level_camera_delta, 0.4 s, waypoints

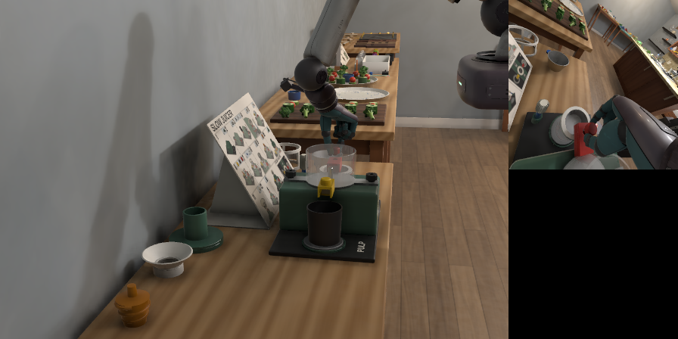R 193 427 1493, 0 100 0, 70 0 71, 9, tips 15 31 124, 15 65 125, 7 45 63, -10 43 56, -22 42 51. Base. Camera 603, -1 30 95, 100 3 0

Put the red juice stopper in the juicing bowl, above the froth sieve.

R500508500500501500491t501514496i502486496m500499500r500500500l500500500 B500500500
